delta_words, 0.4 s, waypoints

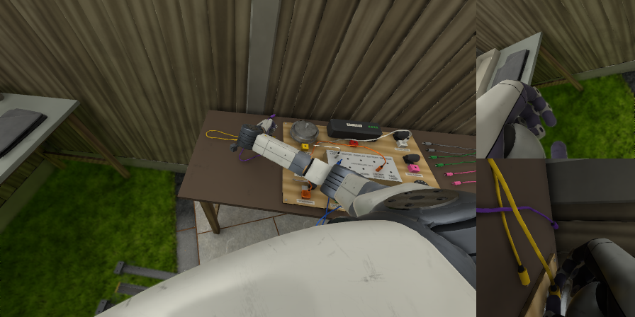R 155 614 544, 70 71 9, -7 -6 100, 1, tips 18 35 107, 19 58 109, 7 45 62, -10 43 56, -22 42 51. L -563 339 66, 0 100 0, 37 0 -93, 10, tips 17 -29 107, 18 -65 108, 6 -43 74, -10 -40 66, -21 -40 59. Base. Head -22 55. Camera 1475, 0 82 57, 100 0 0

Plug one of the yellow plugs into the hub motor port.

R right 22 up 51 near 8 tipaway 8 cw 10 tipleft 13 close 1t501515491i502484491m500500501r500501499l500500500 L right 0 open 1t500500500i499500500m500500500r500500500l500500500 B500500500
